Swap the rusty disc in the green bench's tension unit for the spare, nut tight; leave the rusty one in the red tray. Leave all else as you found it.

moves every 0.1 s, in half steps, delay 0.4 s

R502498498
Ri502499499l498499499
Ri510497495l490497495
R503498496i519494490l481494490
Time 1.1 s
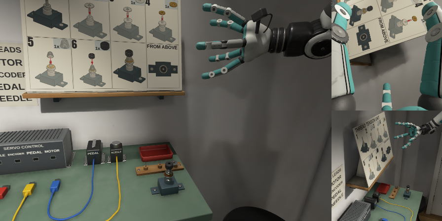C518 R530493390408507539538489592158t500410647i585472647m553573647r447573647l415472647e606415297

Ri518494489l482494489
Ri517495487l483495487
hold
Ri509497492l491497492
hold
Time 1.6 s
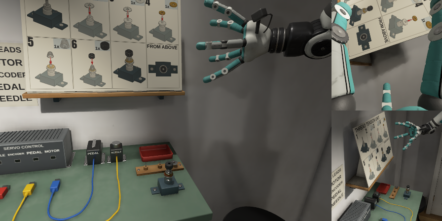C518 R531493390408508539538489592158t500410647i600467640m553573647r447573647l400467640e606415297

Ri504498496l496498496
R499498492496494497500t500504500m498497500r502497500
R497500483491484494500t500507500m496494500r504494500
R495504473486476489500t500510500m494492500r506492500
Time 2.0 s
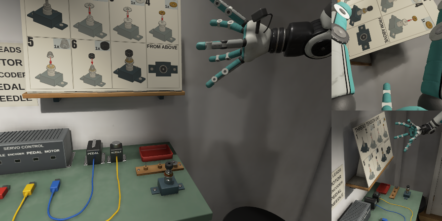C518 R531493390408508539538489592158t500410647i610464632m553573647r447573647l390464632e606415297

R492508464482472485500t500510500m494492500r506492500
R485514457481470480500t500508500m494492500r506492500
R480520450479468478500t500506500m494492500r506492500
R477528447478468474500t500505500m494491500r506491500
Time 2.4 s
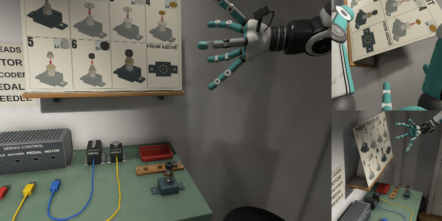C518 R530494387406512532531493595152t500416647i612463630m549568647r451568647l388463630e607415297

R474534449479468470500t500506500m494491500r506491500
R474538453481468466500t500507500m494491500r506491500
R471542456482470462500t500508500m493491500r507491500
R470546460485472459500t500508500m493491500r507491500
